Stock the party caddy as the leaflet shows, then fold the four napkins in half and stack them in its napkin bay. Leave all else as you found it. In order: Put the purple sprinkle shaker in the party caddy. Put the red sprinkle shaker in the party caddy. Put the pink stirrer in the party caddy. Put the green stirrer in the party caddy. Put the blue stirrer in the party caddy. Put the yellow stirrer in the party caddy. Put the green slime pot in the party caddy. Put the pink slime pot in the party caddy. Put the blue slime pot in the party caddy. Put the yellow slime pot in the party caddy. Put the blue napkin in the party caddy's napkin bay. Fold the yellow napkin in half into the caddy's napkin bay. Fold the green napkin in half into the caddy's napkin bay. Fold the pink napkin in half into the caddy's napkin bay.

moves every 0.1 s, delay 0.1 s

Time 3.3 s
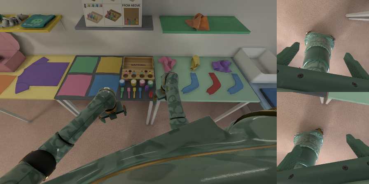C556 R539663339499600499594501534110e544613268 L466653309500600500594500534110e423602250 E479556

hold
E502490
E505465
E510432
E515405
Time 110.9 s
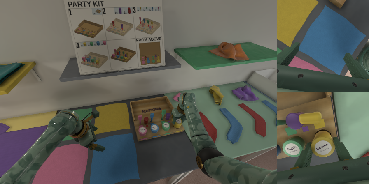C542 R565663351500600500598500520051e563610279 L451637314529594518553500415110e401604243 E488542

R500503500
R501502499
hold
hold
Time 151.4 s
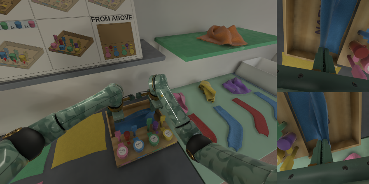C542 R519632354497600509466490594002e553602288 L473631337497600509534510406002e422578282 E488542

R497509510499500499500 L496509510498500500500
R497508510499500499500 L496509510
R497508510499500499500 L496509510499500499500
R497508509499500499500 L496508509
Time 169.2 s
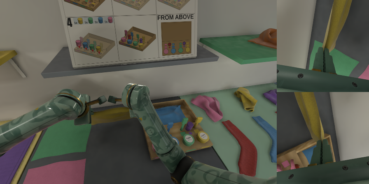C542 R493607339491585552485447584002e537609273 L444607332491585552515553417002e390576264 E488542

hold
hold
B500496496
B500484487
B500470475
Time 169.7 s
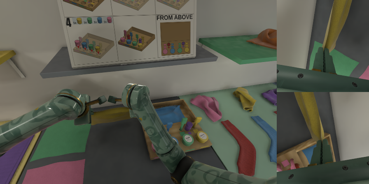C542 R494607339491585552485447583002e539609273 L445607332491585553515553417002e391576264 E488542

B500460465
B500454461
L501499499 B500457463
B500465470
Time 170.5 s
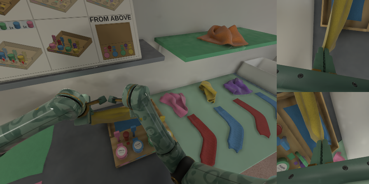C542 R493608339490585552485447584002e537609272 L444607331491585552515553417002e390575264 E488542

hold
hold
hold
hold
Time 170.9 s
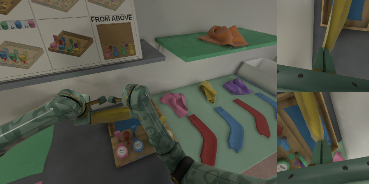C542 R493607339490585552485447584002e537609273 L444607331491585552515553417002e390576264 E488542

hold
hold
hold
hold
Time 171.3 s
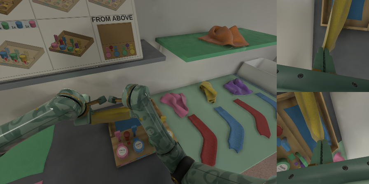C542 R493607339491585552485447584002e537609273 L444607331491585552515553417002e390576264 E488542

R508499502500499500500 L509500499500499500500
R516499504499498500500 L518500499499498500500
R522500505499497500500 L524499499499497500500
R524500506499496500500 L525499499499496500500
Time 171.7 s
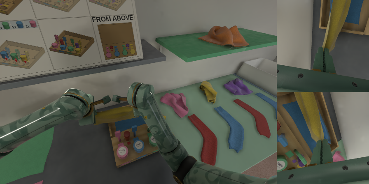C542 R499607340489585551482448584002e541610273 L450607331489585551518552417002e395576268 E488542

R525499507499496499500 L526500499499496500500
R525499507499497499500e520500507 L526500499499496500500
R525500506499497500500e520500506 L526500498498496500500
R524500506499496500500 L526499498498496499500
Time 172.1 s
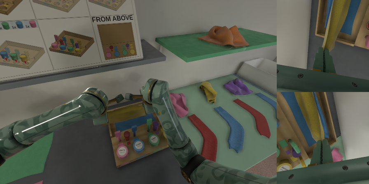C542 R510607343486586549477449583002e549610275 L462607331486586549523551417002e405576276 E488542

R524499506499496499500 L526499499499497499500
R524499506499497499500 L526500499499497500500
R521500506499497499500 L523500498499497500500
R516500504499497500500 L517499499499497500500
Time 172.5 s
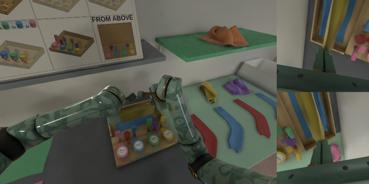C542 R520608346485587546472451583002e556610277 L473607330484587546528549417002e415574281 E488542

R509499502 L509499499
hold
hold
hold
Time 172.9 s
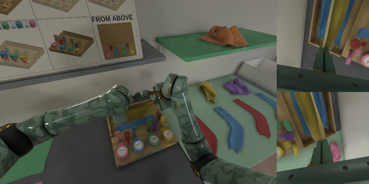C542 R522607347484587546471451582002e557610277 L475607330484587546529548417002e417574283 E488542

hold
hold
R501500500 L501500499
hold
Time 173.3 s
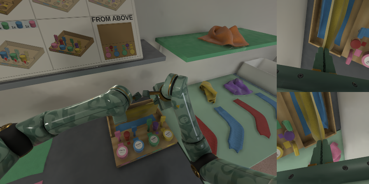C542 R522607347484587546471451582002e557610277 L475607330484587546529548417002e417574282 E488542

L501500500
hold
hold
hold
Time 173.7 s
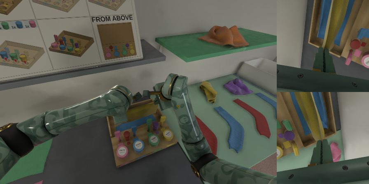C542 R522608347484587546471451582002e557610277 L476607330484587546529548417002e418574283 E488542

R501499499
R501500499 L500500499
R500504497498500499500 L500504497499500499500
R500509494496500498500 L500509494497500498500
R500512492495500498500 L501512492495500498500
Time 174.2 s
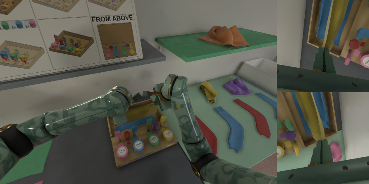C542 R522610346485589543470454584002e558610277 L476609329485589544530546416002e417575282 E488542

R501513492494500498500 L501513491494500498500
R501514492494500498500 L501514492493500498500
R501513493494500498500e508499502 L501513493493500498500
R500510495494500498500 L501510495494500498500
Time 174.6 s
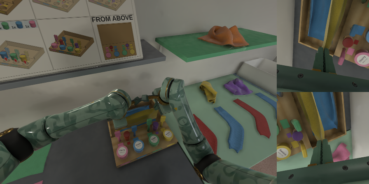C542 R523616342488593535469463588002e561611276 L476615326488593535531537412002e417578280 E488542

R500507497494500498500 L501508497494500498500
R500506499494500498500 L501506499494500498500
R500506500494500498500 L500506499494500498500
R500506501494500498500 L499506501495500498500
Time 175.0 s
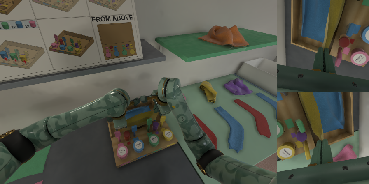C542 R523619342491596526468472591002e563608280 L476618325491596526532528409002e417579280 E488542

R499505502495500498500 L499506502496500498500
R499505503496500498500 L498506504496500498500
R499505505496500499500 L498505505496500498500
R497506507496500499500 L498505506496500499500
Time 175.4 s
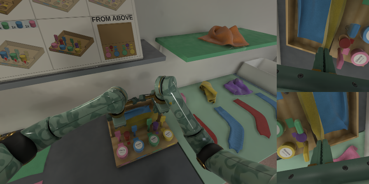C542 R522622343493598519468480592002e562606283 L476621327494598519533520408002e418580280 E488542

R497506508497500499500 L497506507497500499500
R497507508498500499500 L497507508498500499500
R497507508498500499500 L497507508498500499500e505505498
R497507508498500499500 L497507508497500499500e506505499
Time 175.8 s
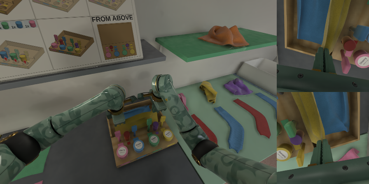C542 R521625347495599515467485593002e558605285 L475624331495599515533516407002e420581280 E488542

R497507509497500499500 L496508509497500499500
R496508509498500499500 L496508510498500499500
R496508509498500499500 L497508510499500499500
R496508509 L497508509499500499500
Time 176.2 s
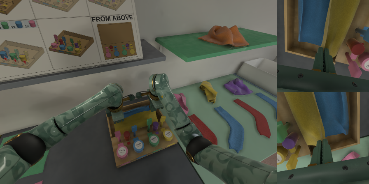C542 R519629351496599510467489594002e552603287 L473628335496599511533511406002e422582280 E488542

R497508510499500499500 L496508510498500500500
R497509510498500499500 L496509511498500500500
R497509511 L496509510499500499500
R496508510499500499500 L496508510499500499500
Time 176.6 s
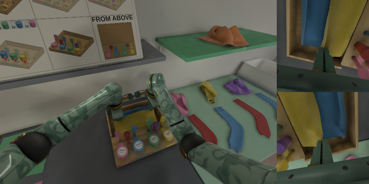C542 R518633356497600508467492594002e547601289 L471632339497600508533508406002e425582280 E488542

R496507509499500499500 L496508510
R497507510499500499500 L497507510499500500500
R497507510 L496507509498500499500
R497506510499500499500 L496506509
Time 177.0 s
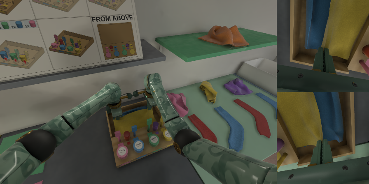C542 R516636361498600505467494594002e542598291 L470636344498600505533505406002e429581282 E488542

R496506509498500499500 L497506509499500500500
R497505509 L497505508
R498505508 L497505508500500500500
R497504506 L497504507
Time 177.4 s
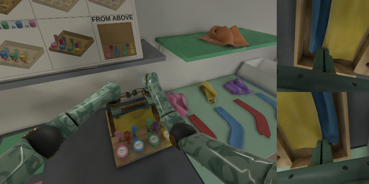C542 R515639365499600503467497594002e538593295 L468639348499600503533504406002e433579283 E488542

R497503506 L497503506
R498503506 L498503506
R499502505 L498502505
R499501502
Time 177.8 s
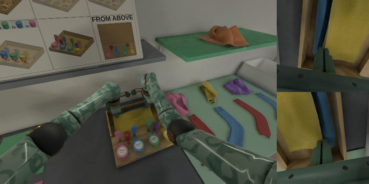C542 R514641367499600503467497594002e537590297 L467640351499600504533504406002e436578284 E488542

L500500500
hold
hold
R500499500500500500540 L500499499500500500540
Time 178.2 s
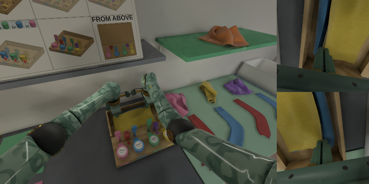C542 R514641367499600504467496594002e537590297 L467641351499600504533504406002e436578284 E488542

R500499499500500500540 L500499499500500500540
R500499499500500500526 L500499500500500500532
hold
hold
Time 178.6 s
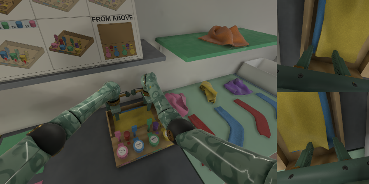C542 R514641367499600503467496594048e537590297 L467640351499600504533504406048e436578284 E488542

L500500499
hold
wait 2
R500495499 L500495499
R500491499 L500491499
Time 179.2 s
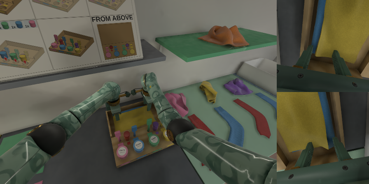C542 R514640367499600503467496594048e537590297 L467640351499600504533504406048e435578284 E488542

R501489499501500501500 L501488499501500500500
R501487498e507503499 L501487498
R502487496502500501500 L501487496502500501500
R503486494504500501500 L502487494504500502500
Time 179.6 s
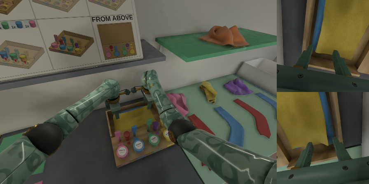C542 R514635367498600506467494594048e539592296 L467634350498600506533506406048e432577284 E488542

R502486492505500501500 L503486491505500502500
R503486491505500502500 L503486491505500501500
R503488492504500502500 L503488492504500501500
R502491493503500501500 L503491493503500501500
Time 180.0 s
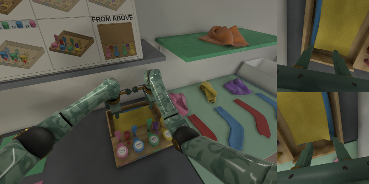C542 R515629363495599513467486593048e543598292 L469629347496599514533514407048e426579282 E488542

L501495496
R501499499
hold
hold
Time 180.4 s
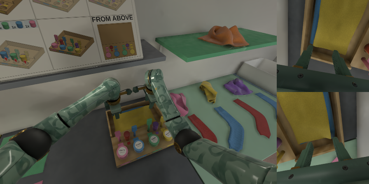C542 R516628362495599515467485593048e543598291 L469628346495599515533516407048e425579282 E488542

hold
hold
B500502501
B500510506
R499499499 B500520514
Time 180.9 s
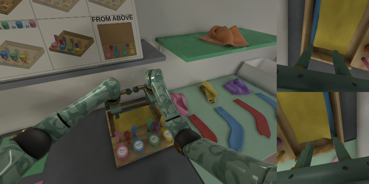C542 R515628362495599514467485593048e541598291 L469628346495599515533516407048e423579281 E488542

L497500499500500500500 B500530521
B499540527
L499499499 B499547531
B499553535
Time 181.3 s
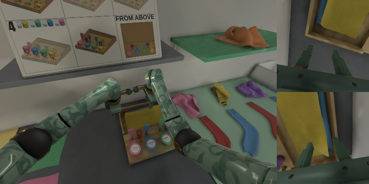C542 R515628362495599514467485593048e539598291 L469628346495599515533515407048e422579280 E488542

B498557538
B498558538
B499557537
B499554536
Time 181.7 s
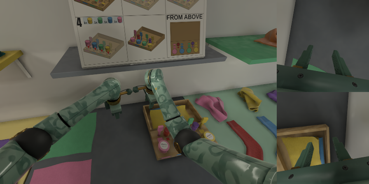C542 R516628362495599514467485593048e539598291 L469628346495599515533516407048e422579280 E488542

B499548533
B499542528
B499533522
B500524515
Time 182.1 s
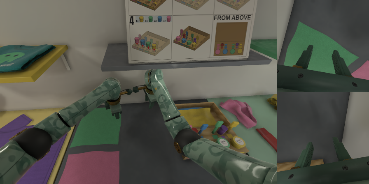C542 R516628362495599514467485593048e542598291 L469628346495599515533515407048e424579281 E488542

B500513508
hold
hold
hold
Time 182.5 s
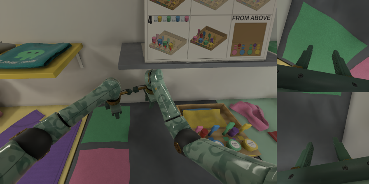C542 R516628362495599515467485593048e543598291 L469628346495599515533516407048e426579282 E488542

hold
hold
hold
hold
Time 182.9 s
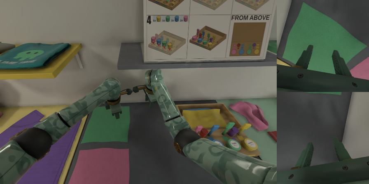C542 R516628362495599515467485593048e543598291 L469628346495599515533516407048e426579282 E488542

hold
hold
R491502495499502500500 L490502499499502500500
R480504491498505500497 L479504499498505500497
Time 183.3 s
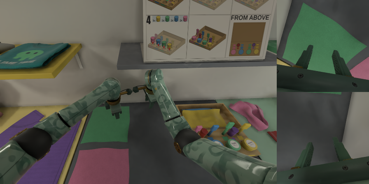C542 R514628362495599514469485594048e542598291 L467628346495599514531515406048e424579282 E488542

R473505488497506499500 L471506500497506499500
R471506487496507499500 L468507500496507499500
R471506486496507499500 L467507499496507499500
R471506486497507499497 L468507499497507499500
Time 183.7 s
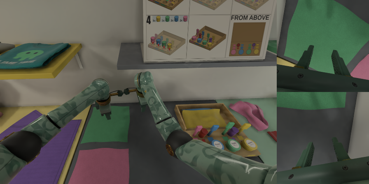C542 R502631356498600509478491597045e533597289 L454631346498600509522509403045e417580279 E488542

R470506486497507500500e482494495 L468507499497507499500
R470506486497507500500e486493499 L467506499496507500496
R470506486496507500500e489492502 L467506500496507500500
R471506487496507500500e490492503 L469506500497507499500
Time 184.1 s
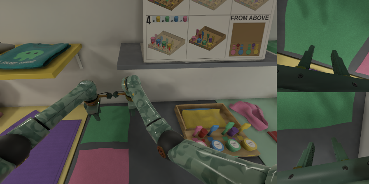C542 R488634350499600504489496599042e526594288 L439634346499600504511504401041e411579277 E488542

R475505488497506500500e489492501 L473506500497506499500
R481503491498505500497e491493500 L478504499498504500500
R490502494 L488501499499502500500
R497500498
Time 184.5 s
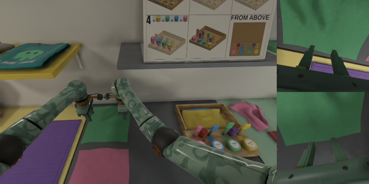C542 R480636346500600500496500600039e522591288 L430636346501600500504500400041e409579276 E488542

hold
hold
hold
hold
R501507499 L500506500
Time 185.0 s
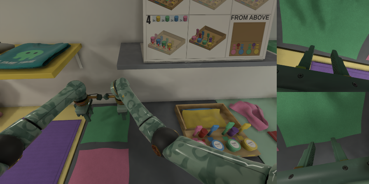C542 R480636346500600500496500600039e522591288 L430636346501600500504500400041e409579276 E488542

R500515499 L500514499
R499519498 L500518499
R500521498 L500519499
R501520498 L500518499
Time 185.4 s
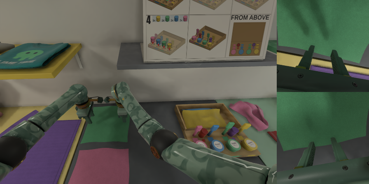C542 R480644346500600500496500600039e521592286 L430644346501600500504500400041e411581276 E488542

R500516498 L500515499
R499510499 L500510499
R500505499 L500505499
R500503500 L500503499
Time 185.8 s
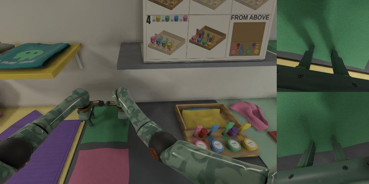C542 R480649345500600500496500600039e520592285 L430649345501600500504500400041e413583276 E488542

R501503500 L500502500
L500502500500500500497
L500502500500500500496
hold
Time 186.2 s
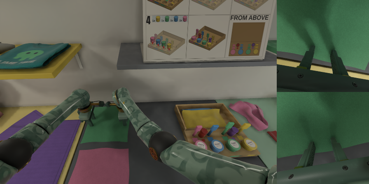C542 R480650346500600500496500600039e520592286 L430649346500600500504500400038e413583276 E488542

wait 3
R500502500500500500497 L500502499500500500497
L500502499500500500496
hold
hold
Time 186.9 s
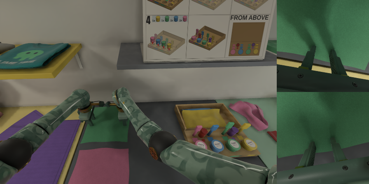C542 R479650346500600499496501600037e520591286 L430649346500600500504500400034e413583276 E488542

R501502500501500500495 L500502500500500500497
hold
R501502501500500500497
hold
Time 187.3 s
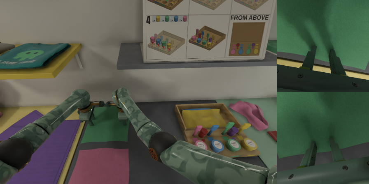C542 R479650345500600500496500600030e520592286 L430649346500600500504500400031e413583276 E488542

hold
R501502501501500500497 L500502500500500500495
hold
R501502501501500500497 L500502500500500500497
